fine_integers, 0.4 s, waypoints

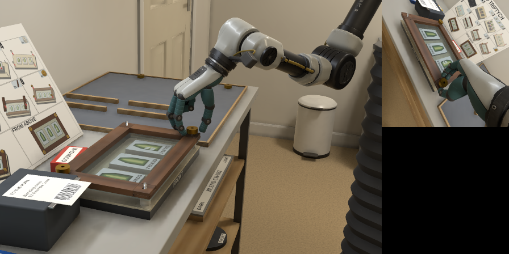R 565 -322 69, 0 0 -100, 90 -44 0, 31, tips 14 23 124, 24 70 125, 6 70 125, -10 42 63, -22 40 57. Base. Camera 1235 373 434, -65 -68 -35, -73 68 3
56452,-32167,6931,-26630,-16643,17,3147,1448,2326,12439,2411,6975,12539,646,6971,12523,-1025,4159,6325,-2186,3956,5673,0,0,0

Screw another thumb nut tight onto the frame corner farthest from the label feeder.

56480,-32184,6942,-16315,-26819,-3,3182,1461,2310,12441,2409,6982,12538,648,6963,12526,-1021,4116,6591,-2170,3949,5922,26,-46,0
